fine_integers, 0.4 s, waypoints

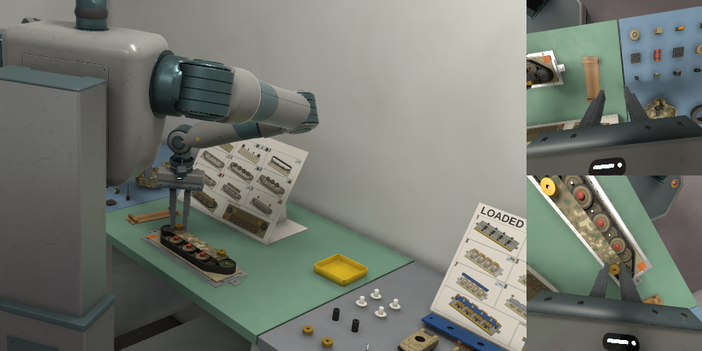R 478 -27 855, 0 0 -100, -26 96 0, 23. L 646 174 927, 0 0 -100, 48 88 0, 44. Base. Camera -1113 -695 1658, 91 24 -35, 29 -95 8
47824,-2701,85491,-4172,31117,63,2334,64600,17397,92715,7794,30386,-41,4397,0,0,0

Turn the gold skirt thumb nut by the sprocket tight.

47835,-2726,85542,5573,30900,36,35,64600,17334,92730,7795,30387,-20,4397,1,0,-3
